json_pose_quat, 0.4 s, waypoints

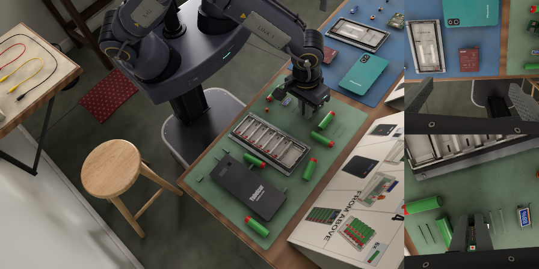R 515 58 34, 11 0 -99, -99 5 -11, 9. L 411 280 235, 0 0 -100, 0 -100 0, 110. Base. Camera 780 -364 742, -51 20 -84, 63 75 -20
{"right": {"position": [0.515, 0.058, 0.034], "rotation": [0.039, -0.688, 0.723, -0.038], "gripper": 0.009}, "left": {"position": [0.411, 0.280, 0.235], "rotation": [0.001, 1.000, 0.000, -0.001], "gripper": 0.110}, "base": [0.000, 0.000, 0.000]}

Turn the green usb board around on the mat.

{"right": {"position": [0.522, 0.044, 0.059], "rotation": [0.028, -0.816, 0.576, -0.040], "gripper": 0.000}}
